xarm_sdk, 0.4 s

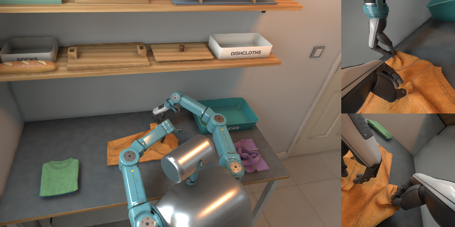R 733 -211 865, 1 0 -100, 58 81 0, 0, tips 13 42 124, 22 47 125, 2 50 125. L 618 -151 841, -1 -1 -100, -98 20 1, 15, tips 15 -32 124, 21 -62 125, 4 -62 125. Base. Camera -243 492 1950, 59 -48 -64, -59 -81 7
right.set_servo_cartesian([732.5, -210.7, 864.5, 179.8, 0.3, 144.5])
right.set_gripper_position(0)
right.move_thumb(12.6, 42.4, 124.2)
right.move_index(21.8, 47.3, 124.7)
right.move_middle(1.6, 49.8, 125.1)
left.set_servo_cartesian([618.0, -151.1, 841.4, 179.7, -0.6, -101.6])
left.set_gripper_position(135)
left.move_thumb(15.3, -31.9, 124.2)
left.move_index(21.0, -62.2, 125.4)
left.move_middle(4.1, -62.0, 125.3)
base.move(0.0, 0.0, 0.0)

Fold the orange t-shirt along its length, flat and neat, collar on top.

right.set_servo_cartesian([732.7, -210.9, 864.5, 179.8, 0.3, 144.5])
right.move_thumb(19.4, 76.7, 106.0)
right.move_index(17.4, 24.5, 112.4)
right.move_middle(5.2, 38.5, 119.2)
left.set_servo_cartesian([620.1, -152.3, 819.5, 179.8, -0.6, -101.6])
left.set_gripper_position(139)
left.move_thumb(15.4, -31.3, 124.3)
left.move_index(21.5, -62.3, 125.0)
left.move_middle(4.2, -62.3, 125.4)
base.move(-0.1, -0.2, 0.0)
